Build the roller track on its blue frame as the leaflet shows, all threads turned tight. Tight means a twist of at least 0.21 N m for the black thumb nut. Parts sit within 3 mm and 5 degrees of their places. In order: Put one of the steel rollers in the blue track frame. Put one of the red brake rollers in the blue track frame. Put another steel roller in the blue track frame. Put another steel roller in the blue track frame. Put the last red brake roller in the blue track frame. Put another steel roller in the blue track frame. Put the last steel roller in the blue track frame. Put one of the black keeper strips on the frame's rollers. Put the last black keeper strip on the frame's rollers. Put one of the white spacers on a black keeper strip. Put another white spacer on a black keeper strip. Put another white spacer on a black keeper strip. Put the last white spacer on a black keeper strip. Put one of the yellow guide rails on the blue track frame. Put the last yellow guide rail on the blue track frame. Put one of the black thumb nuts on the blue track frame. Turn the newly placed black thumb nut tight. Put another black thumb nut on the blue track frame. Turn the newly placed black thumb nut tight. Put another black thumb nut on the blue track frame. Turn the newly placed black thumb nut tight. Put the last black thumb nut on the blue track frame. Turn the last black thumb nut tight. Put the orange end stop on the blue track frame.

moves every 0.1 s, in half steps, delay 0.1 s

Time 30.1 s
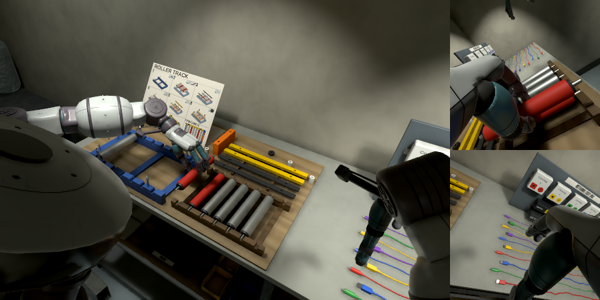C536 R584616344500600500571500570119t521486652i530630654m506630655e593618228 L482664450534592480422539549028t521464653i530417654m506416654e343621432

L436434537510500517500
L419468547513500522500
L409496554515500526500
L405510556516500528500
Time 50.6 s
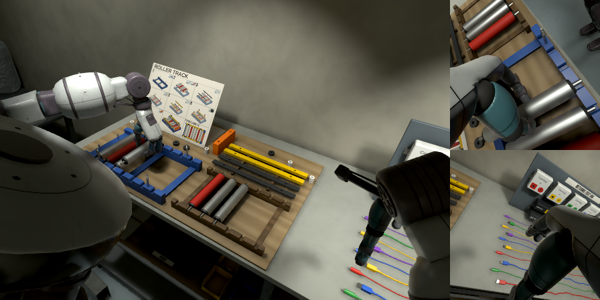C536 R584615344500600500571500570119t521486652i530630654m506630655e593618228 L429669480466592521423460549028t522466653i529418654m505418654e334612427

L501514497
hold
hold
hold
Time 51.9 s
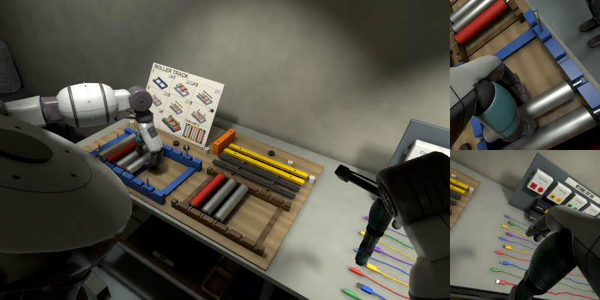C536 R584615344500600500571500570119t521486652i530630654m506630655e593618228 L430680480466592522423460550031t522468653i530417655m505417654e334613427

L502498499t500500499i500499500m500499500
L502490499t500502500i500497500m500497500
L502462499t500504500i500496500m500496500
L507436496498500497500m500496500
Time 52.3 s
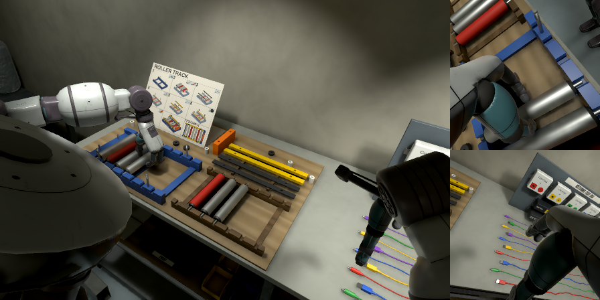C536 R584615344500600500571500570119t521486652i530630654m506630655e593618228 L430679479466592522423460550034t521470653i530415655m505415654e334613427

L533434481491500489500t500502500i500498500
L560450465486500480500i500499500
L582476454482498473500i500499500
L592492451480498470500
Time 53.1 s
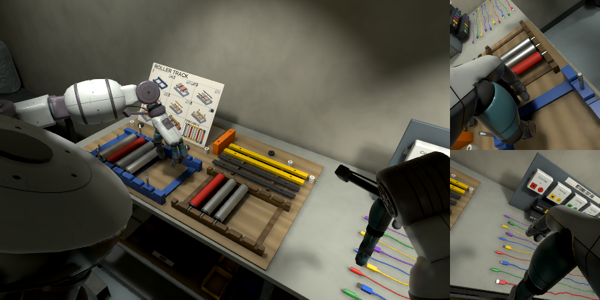C536 R584615344500600500571500570119t521486652i530630654m506630655e593618228 L458667463496600503416496554040t521472653i530412655m505412655e339615430

L594506447479500468500e523518512
L595506449479498468500
L595506449480498465500
L591510449481498467500
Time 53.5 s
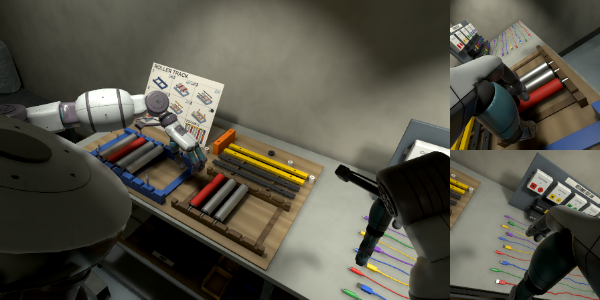C536 R584615344500600500571500570119t521486652i530630654m506630655e593618228 L478668451518598489417521552040t521472653i530412655m505412655e344619433

L572522458485500474500
L550532471489500481500
L527526487
hold
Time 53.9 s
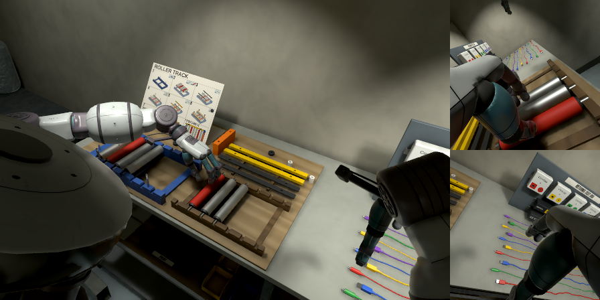C536 R584616344500600500571500570119t521486652i530630654m506630655e593618228 L492672443533592479422539549040t521472653i530412655m505412655e350627435

hold
hold
L499524498
L497546499499500498500e499508498
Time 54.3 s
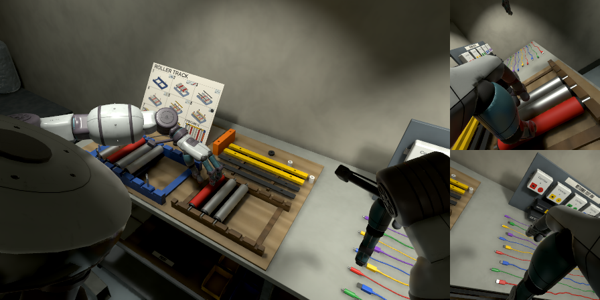C536 R584615344500600500571500570119t521486652i530630654m506630655e593618228 L493672443534592479422540549040t521472653i530412655m505412655e350628435

L497556499e502510499
L499546503t500499501i500502500m501502500
L500532500t500496500i500505500m501505500
L502516499i500505500m500505500
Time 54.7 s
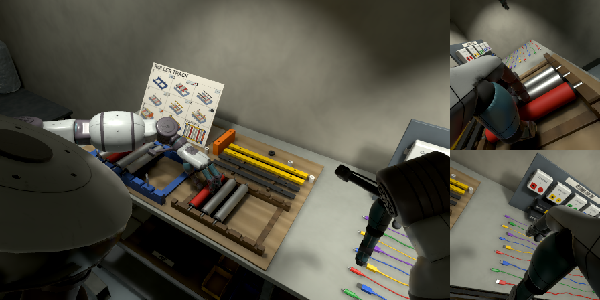C536 R584615344500600500571500570119t521486652i530630654m506630655e593618228 L492683443534591479423540549039t521472653i530413655m506413655e350630434

L503504498t500495500i500505500m500505500
Li500499500m500500499
Lt500497501i500499500m500499500
L500500500t500497499i500504499m500503499
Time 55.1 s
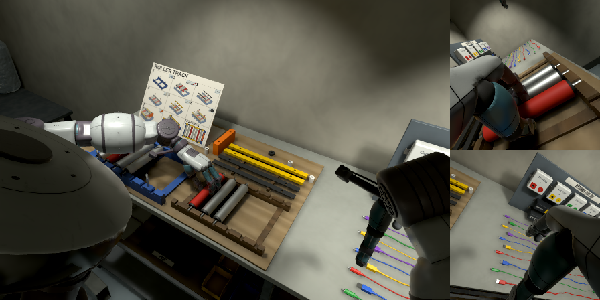C536 R584615343500600500571500570119t521486652i530630654m506630655e593618228 L493684443534591479423540549032t521467653i530415655m506415654e351631434

Lt501489497i500511498m500507499
Lt502480494i500517496m500510497
Lt502477493i500516495m500509497
Lt502476493i500516495m500510497
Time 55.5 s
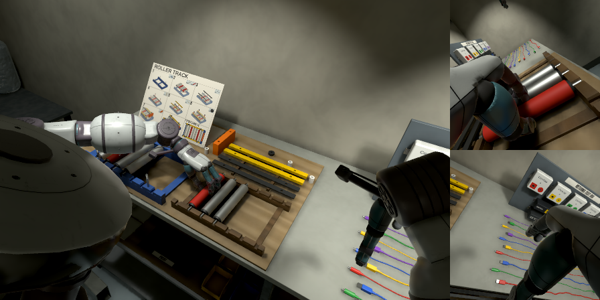C536 R584615344500600500571500570119t521486652i530630654m506630655e593618228 L493684443534591479423540549028t522466653i530418654m506418654e351631435

L500494500
L500482500
L500454500m501509497
L498424501
L492398502502500503500
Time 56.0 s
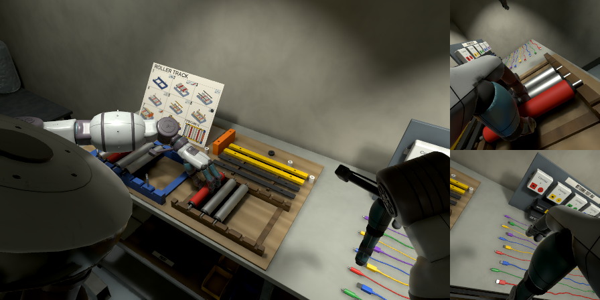C536 R584616344500600500571500570119t521486652i530630654m506630655e593618228 L493680443534591479423540549027t522466653i530419654m506418654e351630435

L482390508504500507500e489458502
L459402522509500516500e487450501
L437424535515500526500
L421454544518500531500
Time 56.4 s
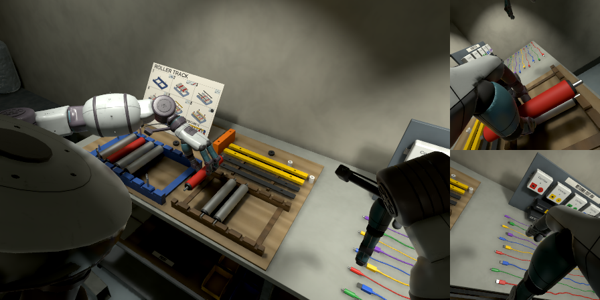C536 R584615344500600500571500570119t521486652i530630654m506630655e593618228 L489660445529594482421534550027t522466653i531419654m506418654e348622435

L416476547520500535500
L414492548521500536500
L414494548523500535500
L413498546523500535500
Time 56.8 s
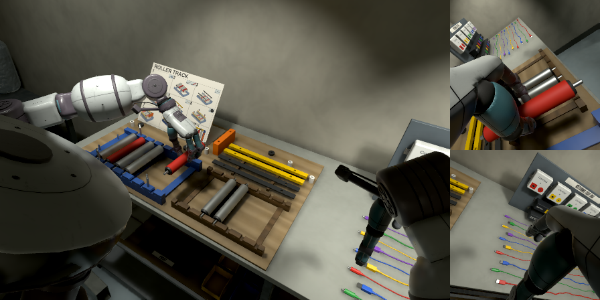C536 R584615344500600500571500570119t521486652i530630654m506630655e593618228 L471654455507600496415508553027t522466653i531419654m506418654e344616433

L413498546521500536500
L414506548521500536500
L416518547520502535500
L428550540518502531500e486494492
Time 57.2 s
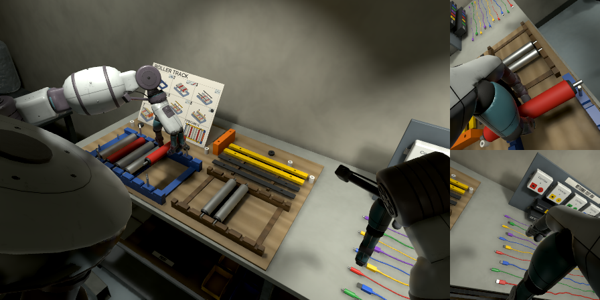C536 R584615344500600500571500570119t521486652i530630654m506630655e593618228 L453654465483598511417480551027t522466653i531419654m506418654e341613432

L445578530514500524500e489500493
L468588516509500516500e493506495
L487580505e496508498
L498548501
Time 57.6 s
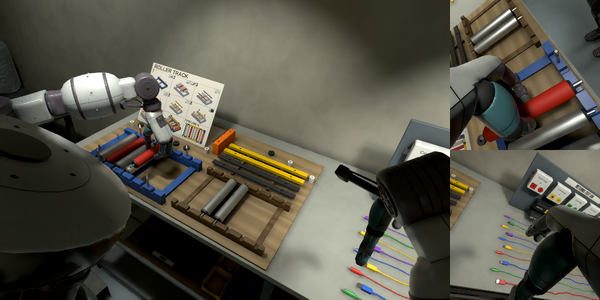C536 R584615344500600500571500570119t521486652i530630654m506630655e593618228 L440667472467592521422461549027t522466653i531419654m506418654e339613430

hold
hold
hold
hold
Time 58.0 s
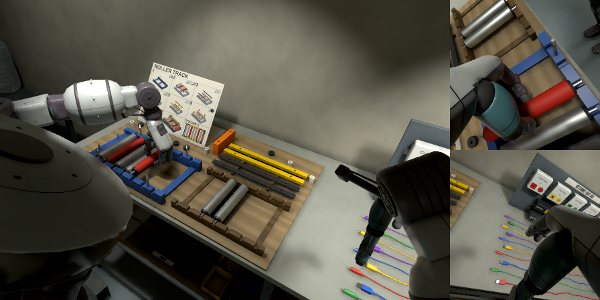C536 R584615344500600500571500570119t521486652i530630654m506630655e594618228 L440673473467592521422461549027t522466653i531419654m506418654e339614430

L500500500
L502508499
L502520499503500501500
L502528499
